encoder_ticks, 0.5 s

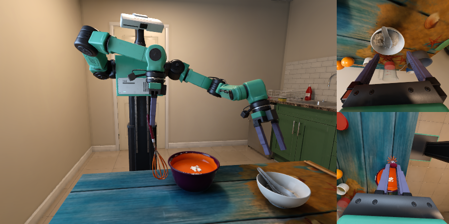R joints 113 3 -109 89 113 -78 -11, 445 53 259, 0 -8 -100, -100 0 0, 17. L joints 25 64 -27 90 52 -68 35, 537 479 169, 42 16 -89, -36 93 0, 80. Torso joints 806. Camera 1053 35 398, -98 12 -17, 13 99 0
3330,2086,804,3063,3332,1162,1920,17,2332,2780,1741,3074,2637,1275,2451,80,806

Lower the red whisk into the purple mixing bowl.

3388,2110,869,3045,3381,1071,1898,0,2332,2780,1741,3073,2637,1275,2450,80,806
